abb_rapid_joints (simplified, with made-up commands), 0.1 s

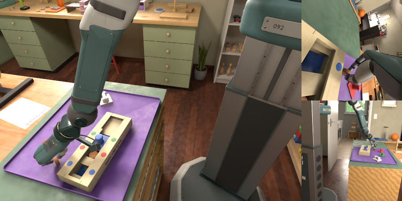R joints 45 90 67 -21 -39, 514 -464 36, -11 -42 -90, 97 -26 0, 5, tips 15 33 124, 16 60 126, 7 45 65. Torso joints 877. Base. Camera 597 4 568, -60 -48 -64, -61 80 -2
MoveAbsJ [44.8,90.2,66.7,-21.1,-38.6], v10, fine, tool0;
g_MoveTo 4.8;
Set_thumb [15.1,32.8,124.2];
Set_index [15.8,60.3,125.8];
Set_middle [6.7,44.8,64.9];
Set_torso [876.9];
Set_base [0.0,0.0,0.0];

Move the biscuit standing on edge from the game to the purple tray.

MoveAbsJ [44.4,91.0,64.6,-19.8,-38.7], v100, fine, tool0;
g_MoveTo 23.8;
Set_thumb [15.1,19.1,124.3];
Set_index [14.7,74.0,124.8];
Set_middle [6.7,43.3,68.9];
